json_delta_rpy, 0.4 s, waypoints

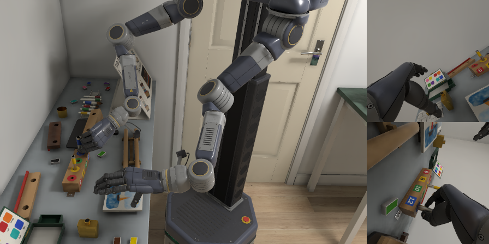R 610 -193 69, 61 -61 -50, 71 70 1, 3, tips 16 34 124, 16 59 125, 7 45 63, -10 43 56, -22 42 51. L 691 147 151, 48 -43 -76, -57 51 -65, 96, tips 15 12 123, 21 -106 124, 4 -106 125, -13 -107 122, -28 -104 102. Base. Camera 1025 670 788, -62 -56 -54, -70 71 7

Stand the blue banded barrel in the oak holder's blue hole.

{"right": {"position": {"x": 0.1, "y": -0.2, "z": 0.2}, "grip": 0.09, "thumb": {"thumb_x": -0.1, "thumb_y": -3.6, "thumb_z": 0.1}, "index": {"index_x": -0.1, "index_y": 3.6, "index_z": 0.1}, "middle": {"middle_x": 0.0, "middle_y": 0.1, "middle_z": 0.0}, "ring": {"ring_x": -0.3, "ring_y": -0.5, "ring_z": -0.4}, "little": {"little_x": 0.4, "little_y": 0.0, "little_z": 0.0}}, "left": {"position": {"x": 0.0, "y": 0.2, "z": 0.0}, "index": {"index_x": 0.0, "index_y": 0.1, "index_z": 0.0}, "middle": {"middle_x": 0.0, "middle_y": 0.1, "middle_z": 0.0}}, "base": {"forward": 0.1, "left": 0.2, "turn_left": 0.0}}
